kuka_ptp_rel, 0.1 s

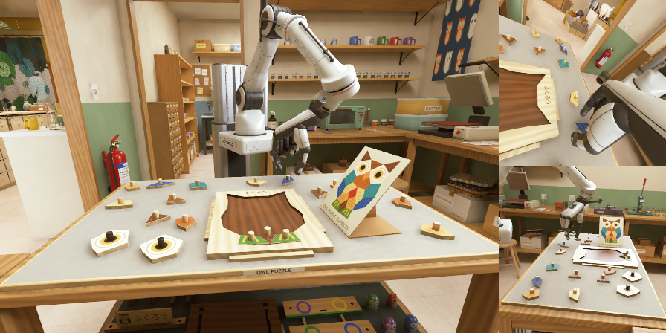R joints 3 35 96 -48 100 129, 523 -107 904, 0 -2 -100, -90 -43 1, 26, tips 21 34 177, 22 100 178, 9 62 105, -14 57 94, -31 55 84. Torso joints 545. Base. Camera 1107 -564 1119, -85 45 -27, 48 88 -1

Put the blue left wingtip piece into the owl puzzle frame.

PTP_REL {A1 0.04, A2 -0.66, A3 1.26, A4 2.41, A5 0.05, A6 3.23}
GRIP(25.5)
